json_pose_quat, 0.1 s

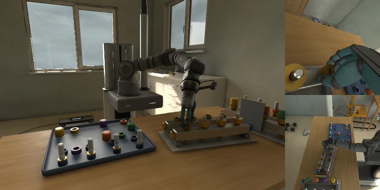R 604 35 85, 1 0 -100, 59 -81 0, 28, tips 20 19 104, 21 58 105, 3 61 106. Base. Camera 1050 -328 307, -90 39 -21, 39 92 0
{"arm": {"position": [0.604, 0.035, 0.085], "rotation": [0.000, -0.950, -0.311, -0.006], "gripper": 0.028, "thumb": [0.020, 0.019, 0.104], "index": [0.021, 0.058, 0.105], "middle": [0.003, 0.061, 0.106]}, "base": [0.000, 0.000, 0.000]}

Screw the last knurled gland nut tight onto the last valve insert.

{"arm": {"position": [0.601, 0.034, 0.094], "rotation": [0.000, -0.950, -0.313, 0.001], "gripper": 0.031, "thumb": [0.019, 0.017, 0.104], "index": [0.021, 0.059, 0.105]}}
